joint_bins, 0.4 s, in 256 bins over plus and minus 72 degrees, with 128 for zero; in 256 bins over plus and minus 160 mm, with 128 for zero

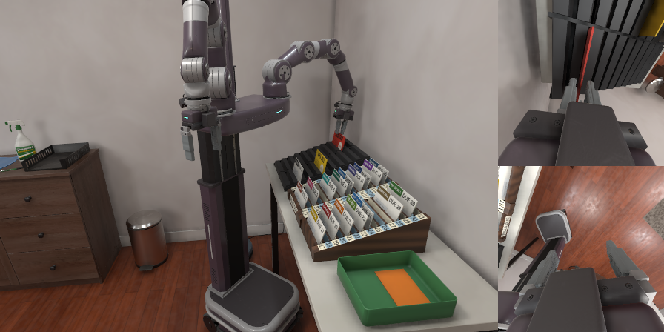R joints 55 0 29 123 0 28 -55, 214 -404 394, 0 0 -100, 0 -100 0, 94. L joints 71 61 14 74 -7 40 -112, 183 606 203, -13 -13 -98, -71 -68 18, 20. Torso joints 954. Base. Camera 862 -950 671, -61 70 -37, 77 64 -5

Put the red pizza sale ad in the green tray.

128 128 128 128 128 128 128 255 128 131 129 127 128 126 128 54 128 128 128 128
